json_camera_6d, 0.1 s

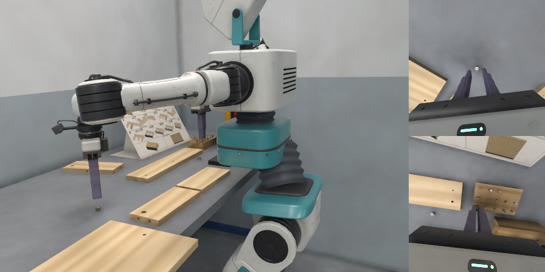R -10 -1 1639, 3 98 22, 44 -21 87, 6. L -315 164 982, 4 98 21, -31 -19 93, 32. Base. Camera 420, -3 -98 -21
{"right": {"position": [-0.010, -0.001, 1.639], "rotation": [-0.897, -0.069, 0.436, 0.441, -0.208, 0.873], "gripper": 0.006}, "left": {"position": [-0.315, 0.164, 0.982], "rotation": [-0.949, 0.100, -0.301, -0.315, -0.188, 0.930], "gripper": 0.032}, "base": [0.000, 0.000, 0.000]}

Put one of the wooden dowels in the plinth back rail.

{"right": {"position": [-0.004, -0.025, 1.630], "rotation": [-0.897, -0.067, 0.436, 0.440, -0.208, 0.873], "gripper": 0.000}, "left": {"position": [-0.315, 0.164, 0.982], "rotation": [-0.948, 0.099, -0.301, -0.315, -0.189, 0.930], "gripper": 0.032}, "base": [0.000, 0.000, 0.000]}
